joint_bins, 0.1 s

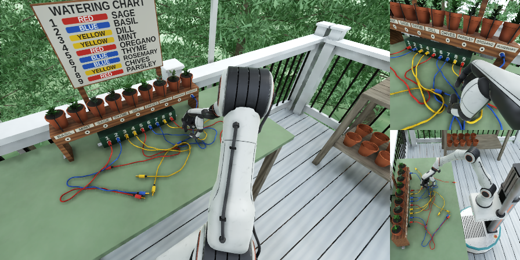R joints 41 32 102 44 59 -92, 597 -223 40, -2 44 -90, 100 4 0, 10, tips 24 44 155, 25 89 157, 9 61 105, -14 57 94, -31 56 85. Torso joints 471. Base. Head -33 44. Camera 11 110 721, 61 -39 -69, -54 -84 0

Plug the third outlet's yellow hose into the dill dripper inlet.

128 128 128 128 127 129 19 128 128 128 128 128 128 128 128 128 128 128 128 128 128 128 128 128 128 128 128 128
